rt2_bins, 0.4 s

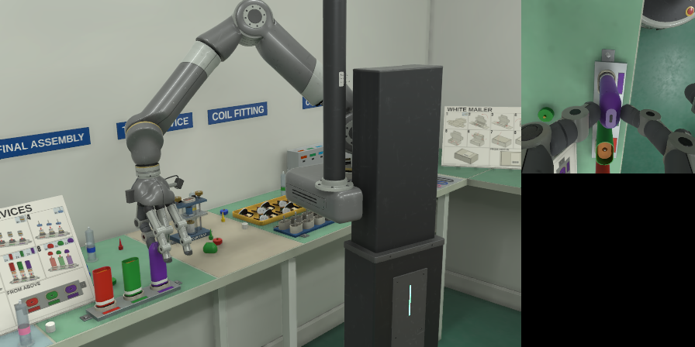R 192 526 928, -4 -1 -100, -96 -27 4, 21, tips 0 -20 174, 30 94 176, 0 23 178, -30 94 177. Base. Camera -1099 910 1434, 86 -46 -24, -48 -88 -3

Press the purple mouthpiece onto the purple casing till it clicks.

0 128 128 128 128 128 128 188 128 118 129 128 141 121 128 136 128 128 142 120 128 128 128
